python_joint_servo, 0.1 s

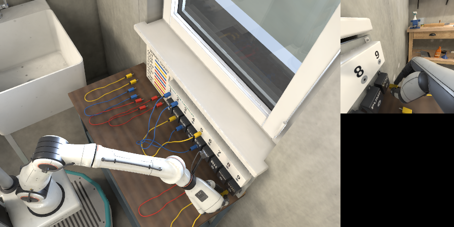R joints 35 20 87 -40 31 86, 689 -468 75, 63 -3 -78, -5 -100 0, 1, tips 23 51 176, 23 82 177, 10 64 88, -14 61 79, -31 59 72. Torso joints 179. Base. Camera 226 -631 1248, 35 43 -83, 83 -56 7
arm.servo_j([0.618, 0.346, 1.518, -0.695, 0.538, 1.495])
arm.gripper.move(0.001)
arm.move_thumb(0.023, 0.051, 0.176)
arm.move_index(0.023, 0.082, 0.177)
arm.move_middle(0.010, 0.064, 0.088)
arm.move_ring(-0.014, 0.061, 0.079)
arm.move_little(-0.031, 0.059, 0.072)
torso.move(0.179)
base.move(0.000, 0.000, 0.000)

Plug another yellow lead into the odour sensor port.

arm.servo_j([0.615, 0.351, 1.511, -0.697, 0.541, 1.498])
arm.gripper.move(0.000)
arm.move_thumb(0.024, 0.058, 0.174)
arm.move_index(0.024, 0.074, 0.175)
arm.move_middle(0.009, 0.063, 0.089)
arm.move_ring(-0.015, 0.061, 0.080)
arm.move_little(-0.030, 0.059, 0.073)
